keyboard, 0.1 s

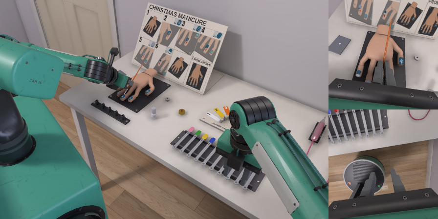R 180 609 432, 0 100 1, 81 0 -59, 36. L -144 710 963, 45 67 59, 80 0 -60, 4. Base. Camera 793, 0 67 75, 100 0 0

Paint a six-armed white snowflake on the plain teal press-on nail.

L> x1
